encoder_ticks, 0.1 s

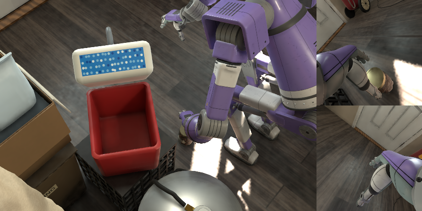R joints 122 11 -109 110 -146 86 -70, 506 65 488, 0 0 -100, 100 0 0, 96, tips 15 -12 123, 21 106 124, 4 106 125, -13 107 122. L joints 21 38 -39 74 15 4 3, 243 228 152, -1 0 -100, -81 58 1, 94, tips 15 8 124, 21 -101 125, 4 -102 125, -12 -102 122. Torso joints 94. Camera -227 946 1755, 35 -38 -86, -73 -68 0
3437,2170,808,3300,384,3032,1256,96,15,-12,123,21,106,124,4,106,125,-13,107,122,2284,2476,1609,2894,2218,2093,2088,94,15,8,124,21,-101,125,4,-102,125,-12,-102,122,94

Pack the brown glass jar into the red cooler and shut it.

3449,2172,817,3318,392,3048,1257,96,15,-12,123,21,106,124,4,106,125,-13,107,122,2267,2482,1631,2924,2194,2084,2103,95,15,8,124,21,-101,125,4,-102,125,-12,-102,122,82
